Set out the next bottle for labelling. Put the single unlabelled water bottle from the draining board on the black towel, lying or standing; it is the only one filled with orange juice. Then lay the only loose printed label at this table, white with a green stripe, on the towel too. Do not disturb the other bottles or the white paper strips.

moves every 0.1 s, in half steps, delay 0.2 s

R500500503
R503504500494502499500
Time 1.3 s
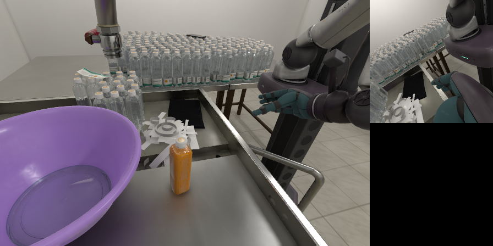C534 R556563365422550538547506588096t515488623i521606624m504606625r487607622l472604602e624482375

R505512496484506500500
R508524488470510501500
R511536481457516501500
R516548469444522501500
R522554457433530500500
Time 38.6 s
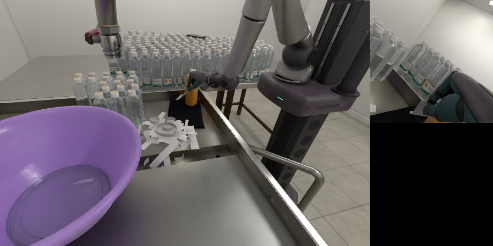C534 R508594462460581543445441559000t515539626i517552626m506544567r490541559l478541554e557484405

R515550483
R516564479
R518574475
R520580474
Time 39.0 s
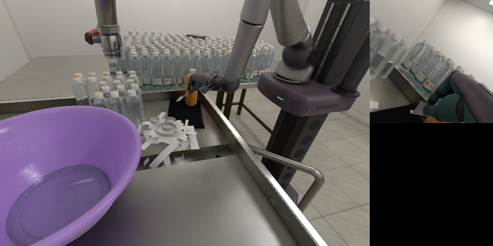C534 R509597461460581543445441559000t515539626i517552626m506544567r490541559l478541554e554487403

R520578474
R518572478
R516562482
R513554487
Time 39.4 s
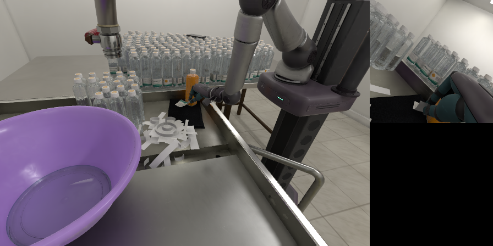C534 R512609456460581543445441559000t515539626i517552626m506544567r490541559l478541554e548499398

R510542490
R507530492
R506518495
hold
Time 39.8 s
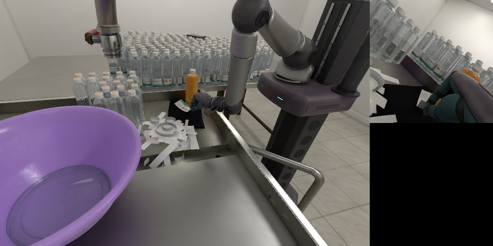C534 R514618454460581543445441559000t515539626i516552626m506544567r490541559l478541554e545509394

hold
hold
hold
hold
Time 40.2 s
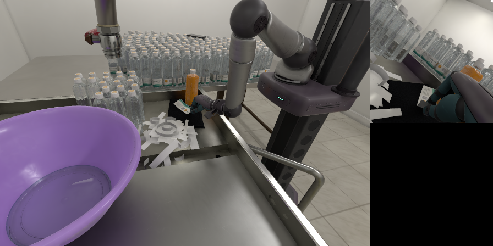C534 R514621453460581543445441559000t515539626i516552626m506544567r490541559l478541554e544512394

Rt500502499i500501500m500500502r500500501l501499501
Rt500483500i499522502m500500505r500500502l500500502
Rt500473499i498530501m500500506r501498504l501499505
Ri499528500m500500506
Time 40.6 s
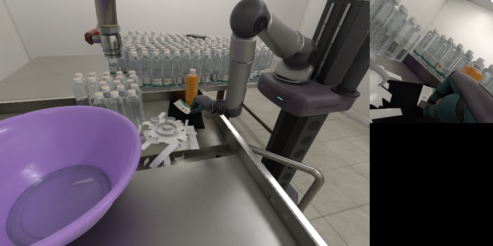C534 R514621453460581543445441559000t515539626i516552626m506544567r490541560l478541554e544512394

Rt500483498i500518498m500500502r500499503l501499503
Ri500508498m500500501
hold
Rr500501501
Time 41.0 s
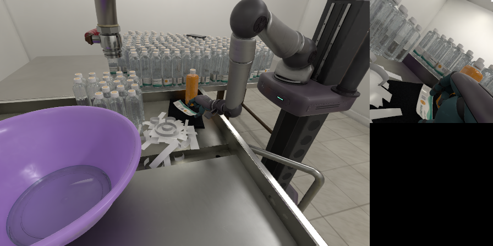C534 R514621453460581543445441559035t515512625i515582627m506543574r491539564l479539559e544511394

Rt500499500r500501501
Rr500501501
hold
R503498500
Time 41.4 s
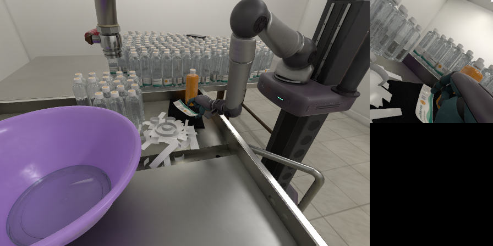C534 R514621453460581543445441559041t515508624i515585626m506543574r490540565l479539559e544511394

R508490494
R513478487
R516456482
R515434480
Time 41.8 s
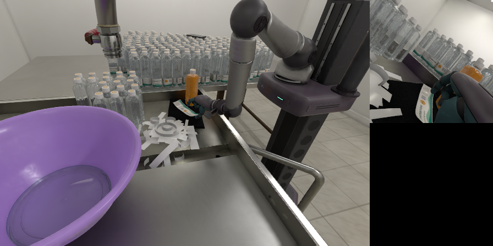C534 R515620453460581543445441559041t515508624i515585626m506543574r490540566l479539559e544511393

R506408485
R494386492
R482370499
R477364503
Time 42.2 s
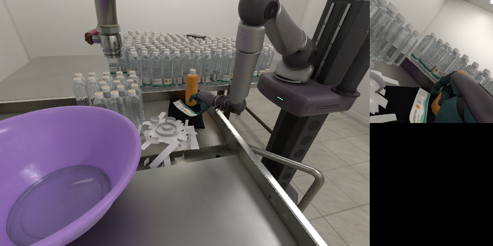C534 R516612450460581543445441559041t515508624i515585626m506543574r490540566l479539559e550502394

R478372505
R481386505
R483408504
R487428503
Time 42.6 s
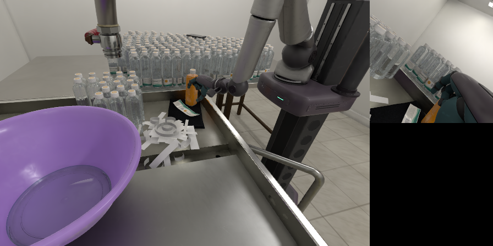C534 R513592449460581543445441559041t515508624i515585626m506543574r490540566l479539559e563480402

R493456503
R497476503
hold
hold
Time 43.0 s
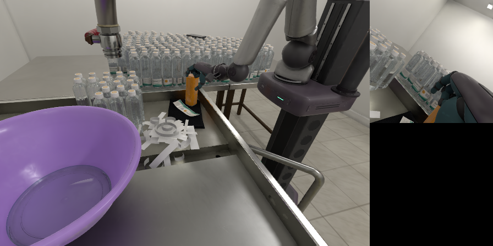C534 R511579449460581543445441559041t515508624i515585626m506543574r490540566l479539559e574470409

hold
hold
hold
hold
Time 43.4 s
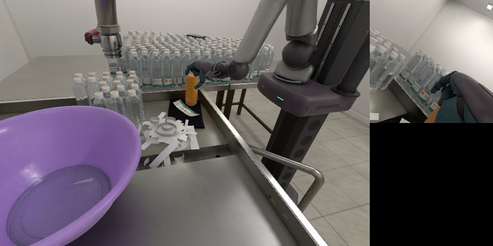C534 R511578449460581543445441559041t515508624i515585626m506543574r490540566l479539559e574469410

hold
hold
hold
hold
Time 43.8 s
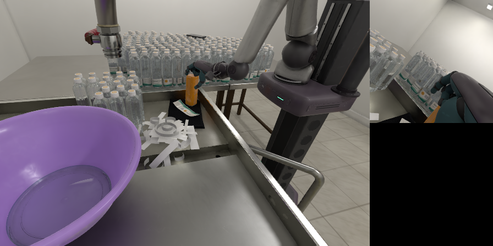C534 R511578449460581543445441559041t515508624i515585626m506543574r490540566l479539559e574469410

hold
hold
hold
hold
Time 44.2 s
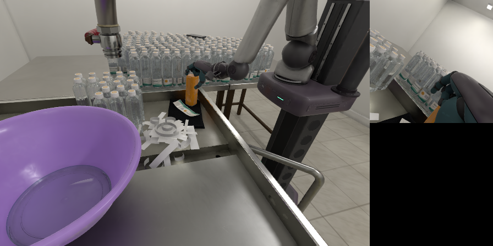C534 R511578449460581543445441559041t515508624i515585626m506543574r490540566l479539559e574469410

hold
hold
hold
hold
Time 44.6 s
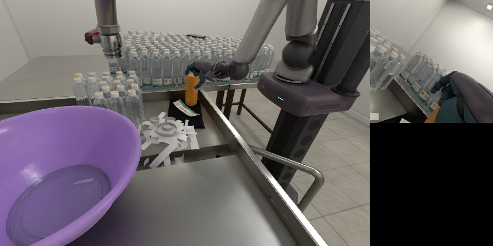C534 R511578449460581543445441559041t515508624i515585626m506543574r490540566l479539559e574469410

done
